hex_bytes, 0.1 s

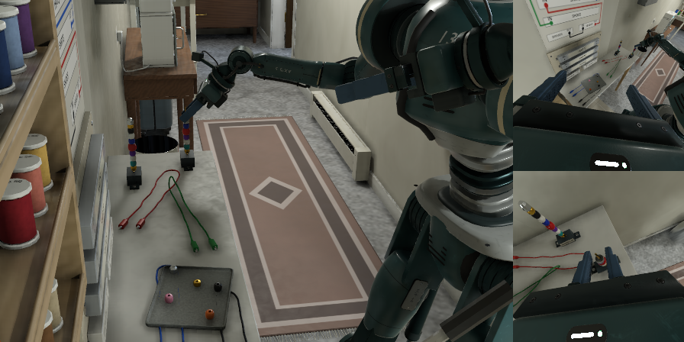R -175 580 1548, -68 73 3, 4 0 100, 25. L 148 233 731, -68 43 60, 69 9 72, 110. Base. Camera 719, 1 43 90, 100 -2 0

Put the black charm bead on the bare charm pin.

7D97F77B8800800800C61800800800800800800000800800800
